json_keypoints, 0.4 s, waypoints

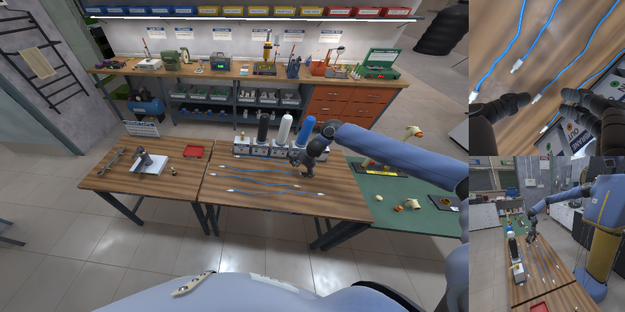R 745 -370 95, 25 -2 -97, 83 52 20, 48, tips 0 -38 164, 15 32 160, -15 32 160. Base. Camera 136 -5 858, 68 3 -74, 4 -100 -1
{"arm": {"points": [715.6, -368.0, 211.5, 717.3, -387.8, 88.4, 773.2, -352.5, 102.0], "thumb": [0.0, -38.5, 164.4], "index": [15.2, 31.6, 160.0], "middle": [-15.2, 31.6, 160.0]}, "base": [0.0, 0.0, 0.000]}

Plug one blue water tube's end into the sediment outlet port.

{"arm": {"points": [724.7, -376.0, 202.8, 719.4, -390.6, 79.7, 776.6, -364.9, 90.6], "thumb": [0.0, -35.5, 161.0], "index": [15.2, 30.6, 160.3], "middle": [-15.2, 30.6, 160.3]}}
